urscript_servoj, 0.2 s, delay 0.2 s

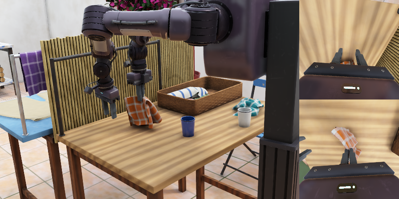R joints 99 5 -117 74 -67 15 -16, 529 -8 145, 0 0 -100, -8 -100 0, 3. L joints 96 30 -119 82 -55 10 45, 564 150 112, 7 -15 -99, 99 -13 9, 42. Torso joints 793. Camera -448 1068 583, 62 -72 -29, -77 -64 -5
servoj([1.7210, 0.0854, -2.0366, 1.2883, -1.1713, 0.2611, -0.2730]) # right
rq_move(248) # right
servoj([1.6731, 0.5312, -2.0798, 1.4227, -0.9608, 0.1828, 0.7886]) # left
rq_move(158) # left
set_torso([0.793])

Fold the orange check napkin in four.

servoj([1.8173, 0.1592, -2.0048, 1.3843, -1.2155, 0.2812, -0.1948]) # right
rq_move(255) # right
